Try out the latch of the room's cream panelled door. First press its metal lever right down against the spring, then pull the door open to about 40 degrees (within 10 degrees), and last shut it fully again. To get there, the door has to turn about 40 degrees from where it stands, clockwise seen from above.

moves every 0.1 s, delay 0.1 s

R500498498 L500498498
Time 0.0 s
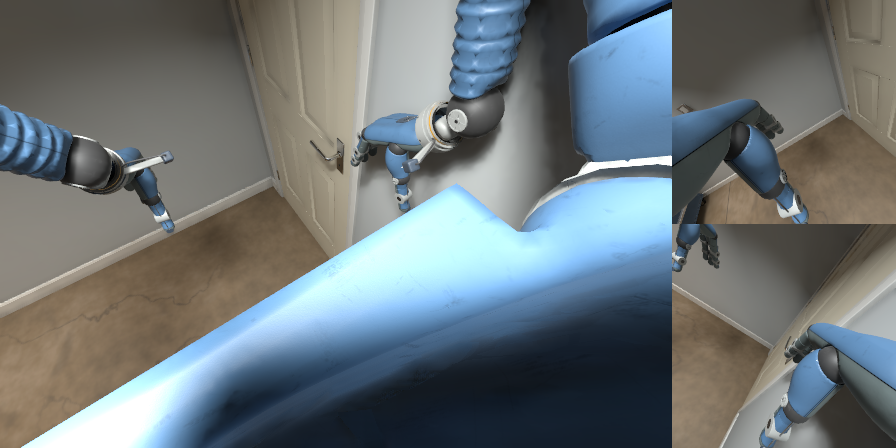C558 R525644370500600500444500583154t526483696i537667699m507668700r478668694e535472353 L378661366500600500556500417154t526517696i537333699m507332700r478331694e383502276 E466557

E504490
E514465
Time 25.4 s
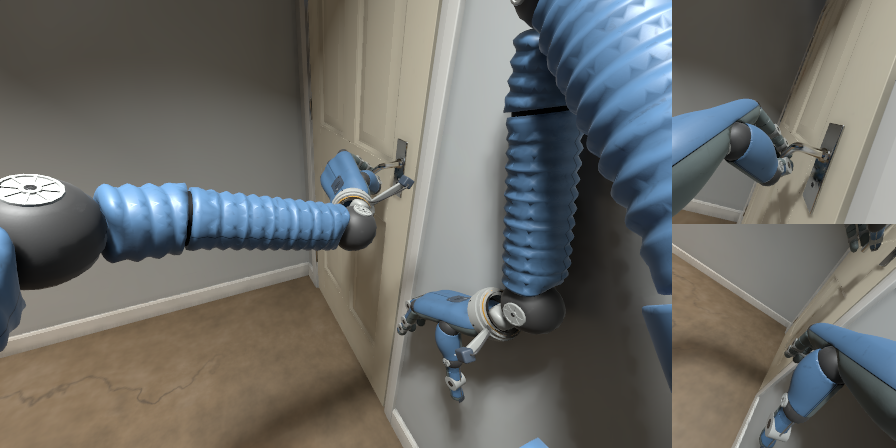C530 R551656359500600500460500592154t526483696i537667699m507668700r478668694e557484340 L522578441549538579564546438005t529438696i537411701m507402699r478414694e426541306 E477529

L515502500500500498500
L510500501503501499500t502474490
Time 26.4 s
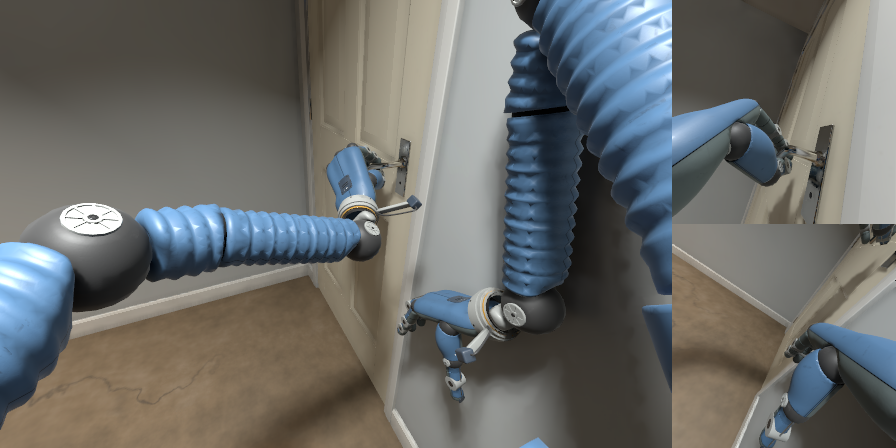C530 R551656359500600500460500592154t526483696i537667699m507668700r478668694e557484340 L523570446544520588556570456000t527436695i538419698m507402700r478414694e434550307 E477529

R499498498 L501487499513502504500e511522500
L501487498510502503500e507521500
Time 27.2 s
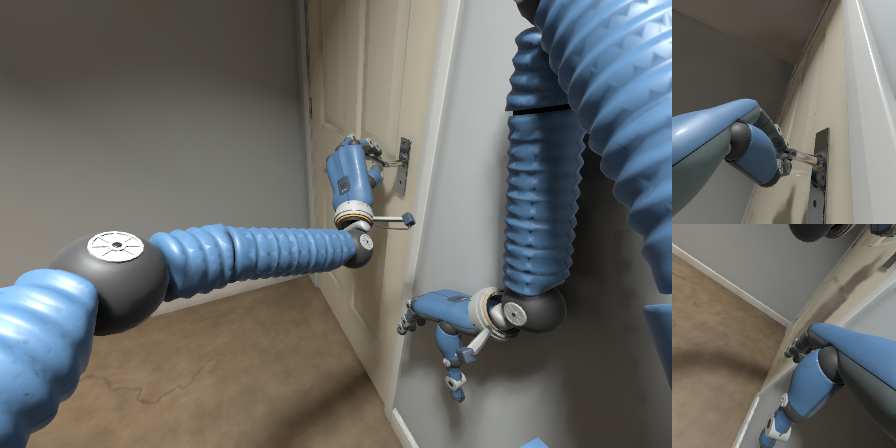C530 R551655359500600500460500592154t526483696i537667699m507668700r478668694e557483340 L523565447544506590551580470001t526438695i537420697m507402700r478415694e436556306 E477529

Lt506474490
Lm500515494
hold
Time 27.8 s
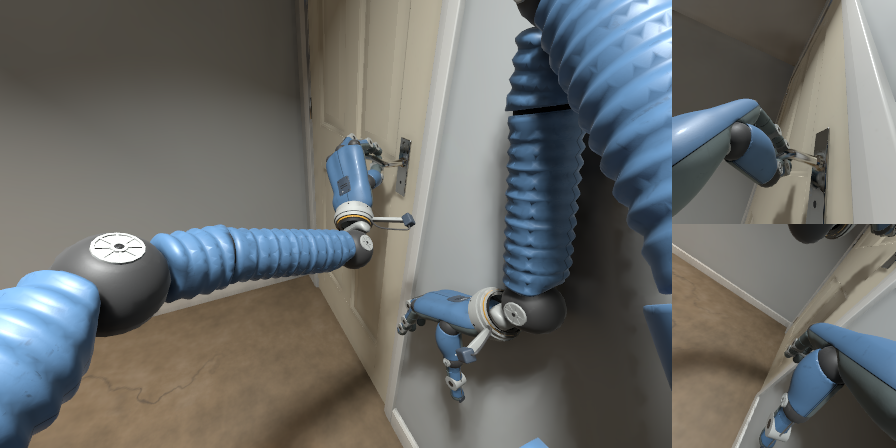C530 R551655358500600500460500592154t526483696i537667699m507668700r478668694e557483340 L523565447544506590551581470002t525439696i537420697m507401701r478415694e436556306 E477529

L493497496t501501500i500497500m500498500r500497500
L492499496t501502499i500495500m500498499r500495500
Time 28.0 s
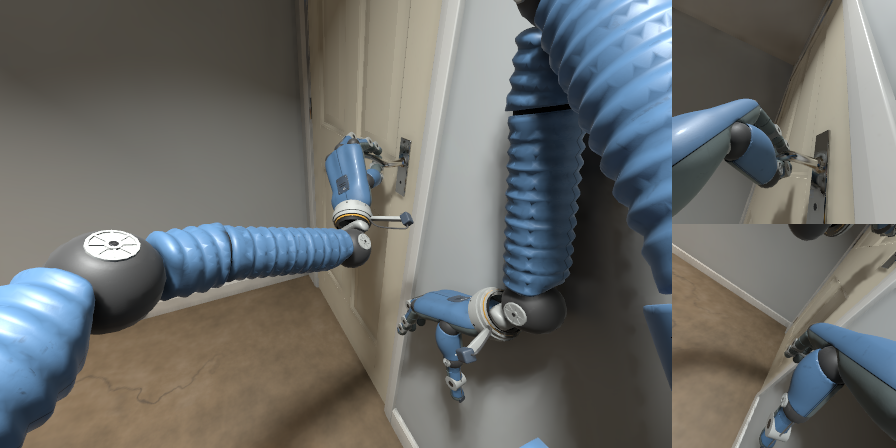C530 R551655359500600500460500592154t526483696i537667699m507668700r478668694e557483340 L523564446545506589551580469006t525441696i537420697m508399701r478415694e435555306 E477529

L492500497t501508500i501486501m499495498r500488500
L493500497t501520501i500482501m500489498r500476500
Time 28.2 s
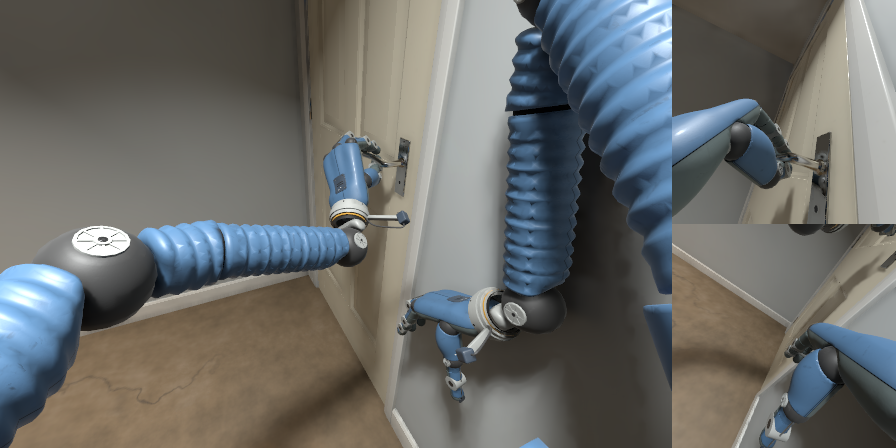C530 R551655359500600500460500592154t526483696i537667699m507668700r478668694e557483340 L522564446547507588551580467009t525442696i537418697m508396702r478412694e432554307 E477529

L493499497t501528502i500475502m499482498r500471500
L492499494t501526502i499471502m500480500r500481500
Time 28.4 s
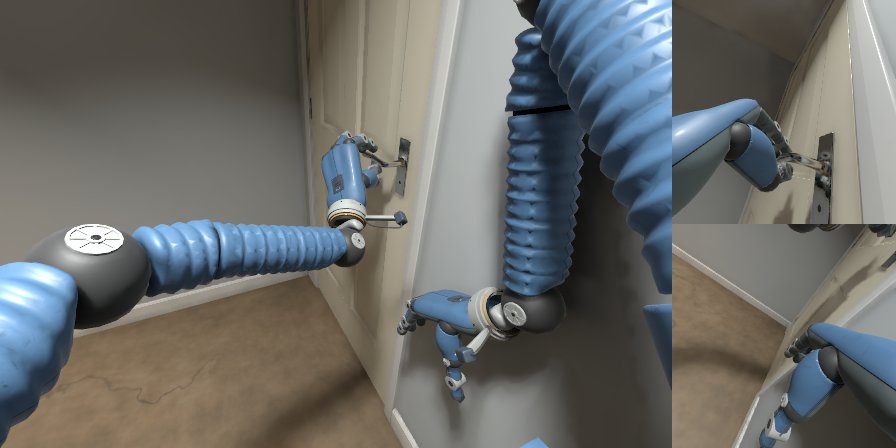C530 R551655359500600500460500592154t526483696i537667699m507668700r478668694e557483340 L521564446547507588551579466025t525450696i538407698m507392700r478401694e431554307 E477529

L489500490i500476501m500488500r500484500
L481503482m500496500
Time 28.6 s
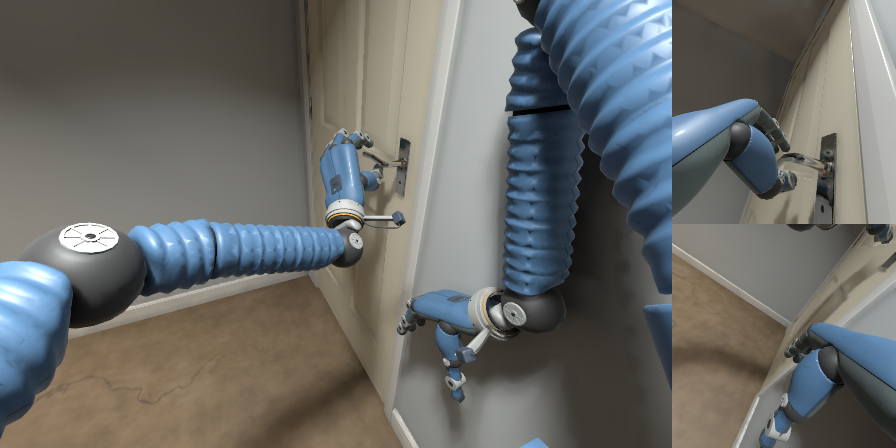C530 R551655359500600500460500592154t526483696i537667699m507668700r478668694e557483340 L519565445547508588551579466067t526472698i537384700m507376699r478382694e428553307 E477529

L471506470
R499498499 L465507459e451496496
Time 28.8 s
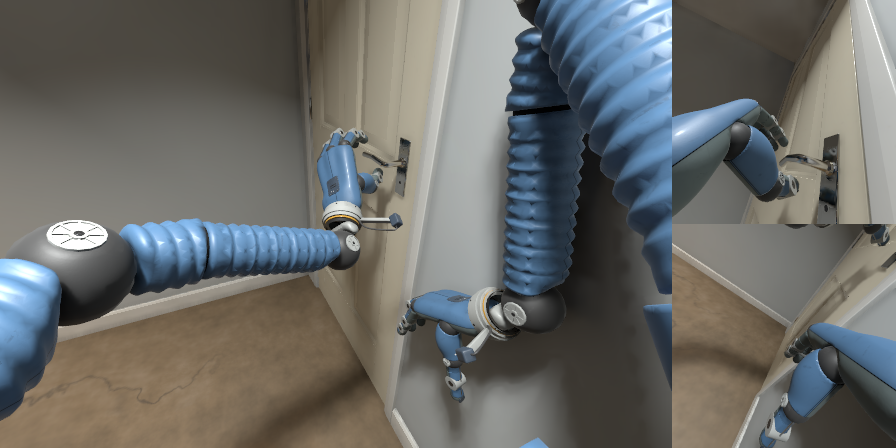C530 R551655359500600500460500592154t526483696i537667699m507668700r478668694e557483340 L517565443547508588551579466074t526475698i537376700m507374699r478376694e426553307 E477529

L463507451
L467504449
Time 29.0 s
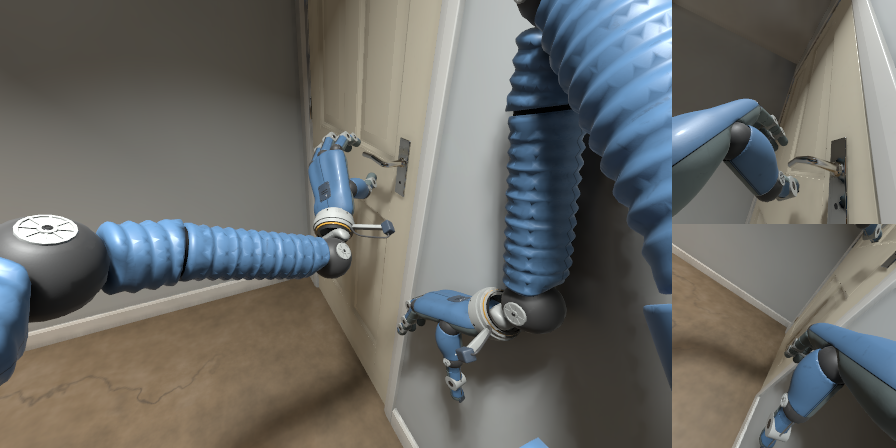C530 R551656359500600500460500592154t526483696i537667699m507668700r478668694e557483340 L512567437546508588551579466076t526476698i537375700m507374699r478374694e418551306 E477529

L473501450
L479499455
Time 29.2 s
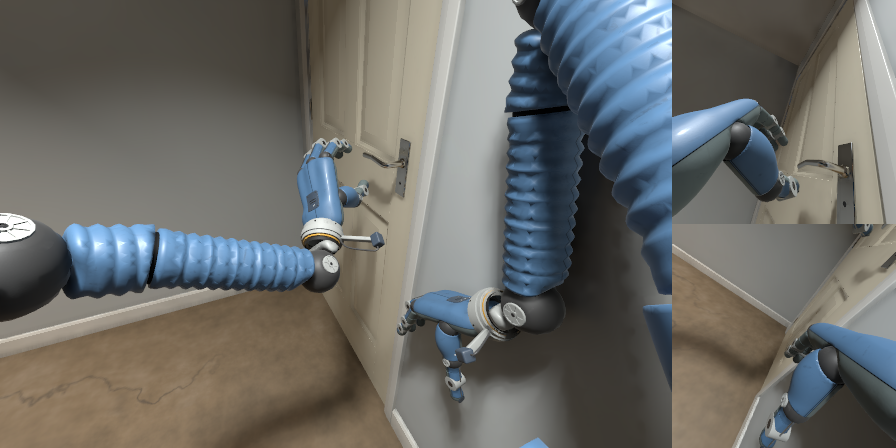C530 R551656359500600500460500592154t526483696i537667699m507668700r478668694e558484341 L505568427546508588551579466076t526476698i537375700m507374699r478374694e405549304 E477529

L485498461
L490498471
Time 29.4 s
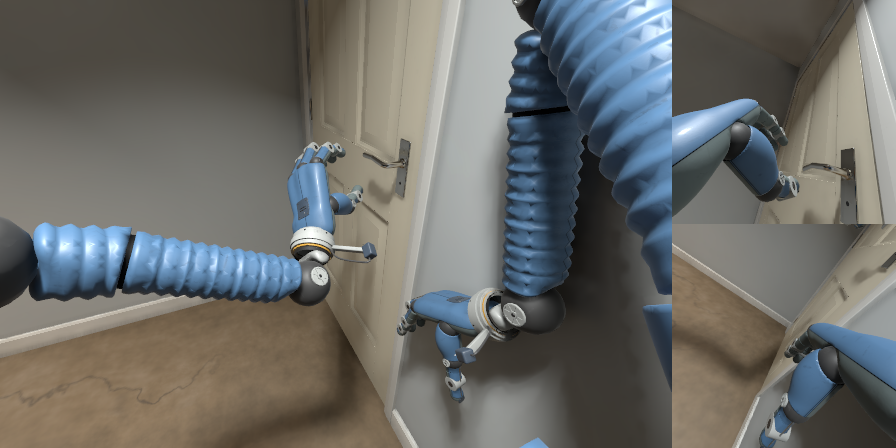C530 R551656359500600500460500592154t526483696i537667699m507668700r478668694e558484341 L502568421546508588551579466076t526476698i537375700m507374699r478374694e403548303 E477529

L495497483
hold
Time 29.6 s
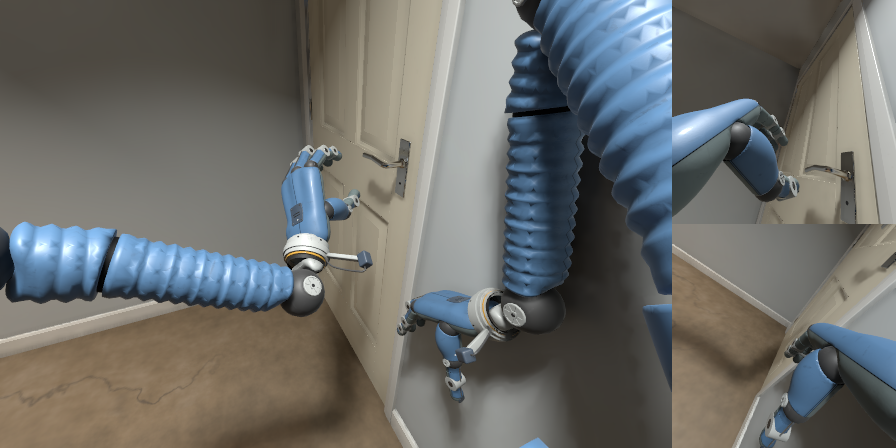C530 R551656359500600500460500592154t526483696i537667699m507668700r478668694e558484341 L500568415546508588551579466076t526476698i537375700m507374699r478374694e398546302 E477529

L499498497
hold
